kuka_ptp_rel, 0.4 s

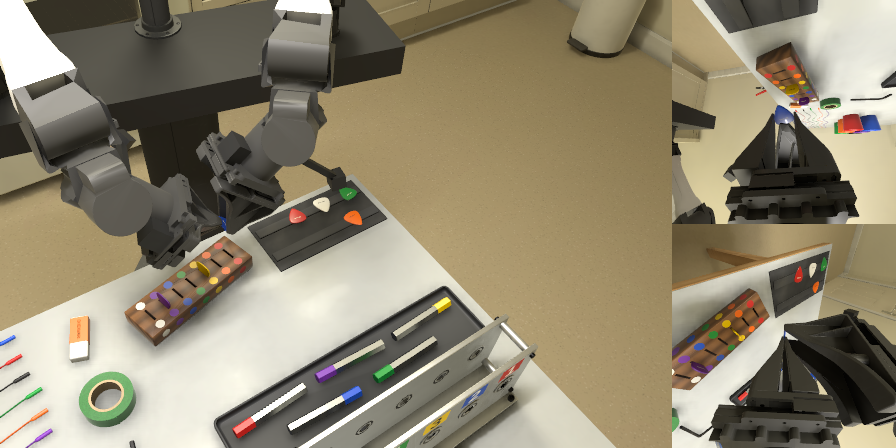R joints 16 46 68 41 51 29, 513 -43 108, 15 70 -70, 1 71 71, 1. L joints 27 53 51 52 51 -50, 514 -21 100, 0 -71 -71, 100 5 -5, 26. Camera 1039 -135 709, -58 30 -76, 39 92 6

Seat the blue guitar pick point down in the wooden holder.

R: PTP_REL {A1 0.00, A2 0.00, A3 0.45, A4 -0.85, A5 0.00, A6 0.26}
R: GRIP(10.6)
L: GRIP(25.3)
